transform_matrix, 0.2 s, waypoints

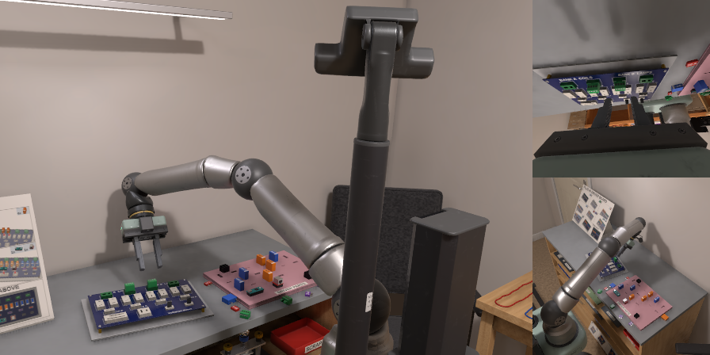R 546 215 84, -66 14 -74, -21 -98 0, 34. Base. Camera -529 726 625, 75 -61 -25, -62 -78 4
matrix: 0.726 -0.209 -0.655 0.546 -0.156 -0.978 0.139 0.215 -0.670 0.001 -0.743 0.084; gripper: 0.034
base: 0.000 0.000 0.000

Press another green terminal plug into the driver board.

matrix: 0.726 -0.209 -0.655 0.546 -0.155 -0.978 0.140 0.214 -0.670 0.000 -0.742 0.084
base: 0.000 -0.026 0.000
